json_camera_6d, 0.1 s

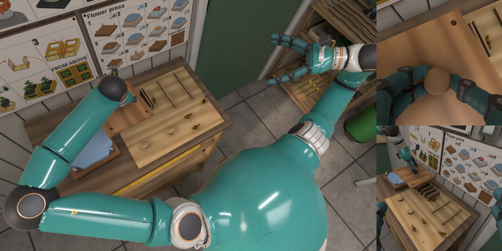R 251 -193 683, -95 -7 31, 17 -94 30, 126, tips 0 -75 146, 12 74 147, -12 74 147. L -239 -84 816, -21 3 98, 98 -4 21, 20, tips 0 19 145, 12 -19 146, -12 -18 146. Base. Camera 892, 10 -43 -89
{"right": {"position": [0.251, -0.193, 0.683], "rotation": [-0.265, -0.339, -0.903, 0.168, -0.938, 0.303], "gripper": 0.126, "thumb": [0.000, -0.075, 0.146], "index": [0.012, 0.074, 0.147], "middle": [-0.012, 0.074, 0.147]}, "left": {"position": [-0.239, -0.084, 0.816], "rotation": [-0.041, -0.999, 0.017, 0.976, -0.036, 0.213], "gripper": 0.020, "thumb": [0.000, 0.019, 0.145], "index": [0.012, -0.019, 0.146], "middle": [-0.012, -0.018, 0.146]}, "base": [0.000, 0.000, 0.000]}

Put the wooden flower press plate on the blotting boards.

{"right": {"position": [0.251, -0.193, 0.683], "rotation": [-0.266, -0.339, -0.902, 0.168, -0.938, 0.303], "gripper": 0.126, "thumb": [0.000, -0.075, 0.146], "index": [0.012, 0.074, 0.147], "middle": [-0.012, 0.074, 0.147]}, "left": {"position": [-0.283, -0.051, 0.794], "rotation": [-0.038, -0.999, -0.012, 0.984, -0.039, 0.176], "gripper": 0.005, "thumb": [0.000, -0.005, 0.134], "index": [0.012, 0.000, 0.139], "middle": [-0.012, 0.000, 0.139]}, "base": [0.000, 0.000, 0.000]}
